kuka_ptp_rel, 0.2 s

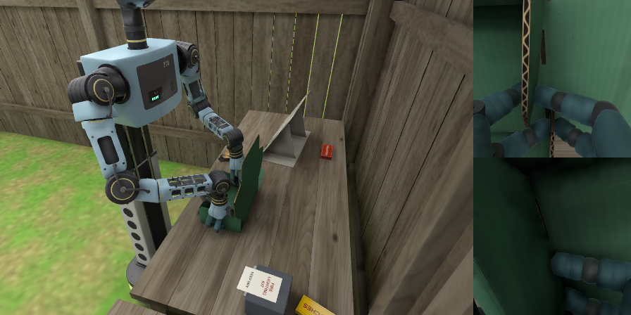R joints 17 20 -53 85 25 -82 -32, 377 -106 3, 0 -1 -100, 20 98 -1, 6, tips 19 -15 108, 19 7 102, -19 14 107, -19 -6 103. L joints -5 20 -32 106 8 -82 -53, 362 147 38, 18 0 -98, -3 100 0, 0, tips 18 -10 120, 19 -23 130, -19 -7 125, -19 7 125. Torso joints 836. Base. Camera 715 -742 808, -32 76 -56, 92 39 -1

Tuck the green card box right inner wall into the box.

R: PTP_REL {A1 0.08, A2 -0.32, A3 -0.09, A4 -0.99, A5 -0.07, A6 0.65, A7 -0.23}
R: GRIP(0.4)
R: SET_index({index_x 0.0, index_y 0.5, index_z 1.4})
R: SET_middle({middle_x 0.0, middle_y 0.8, middle_z 1.6})
L: PTP_REL {A1 0.09, A2 -0.04, A3 0.01, A4 -0.09, A5 0.04, A6 -0.04, A7 -0.03}
